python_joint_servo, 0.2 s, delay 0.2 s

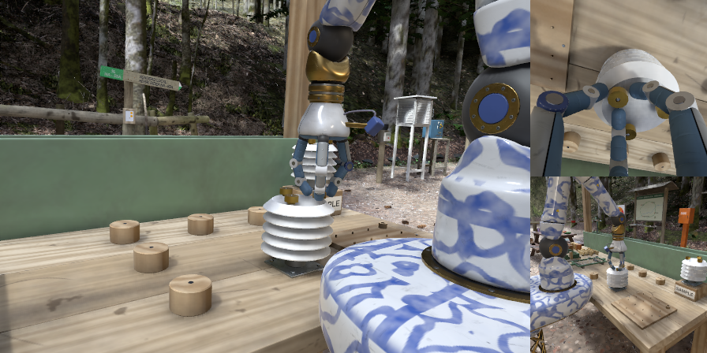R joints 7 6 3 133 0 41 -81, 370 -23 141, 0 0 -100, 22 98 0, 29, tips 0 -22 147, 19 11 147, -20 11 147. Torso joints 521. Camera -109 438 266, 80 -57 -16, -58 -82 4
arm.servo_j([0.128, 0.101, 0.053, 2.323, -0.003, 0.714, -1.421])
arm.gripper.move(0.029)
arm.move_thumb(0.000, -0.022, 0.147)
arm.move_index(0.019, 0.011, 0.147)
arm.move_middle(-0.020, 0.011, 0.147)
torso.move(0.521)

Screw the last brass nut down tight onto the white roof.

arm.servo_j([0.172, 0.103, 0.097, 2.321, -0.006, 0.717, -1.981])
arm.gripper.move(0.028)
arm.move_thumb(0.000, -0.021, 0.147)
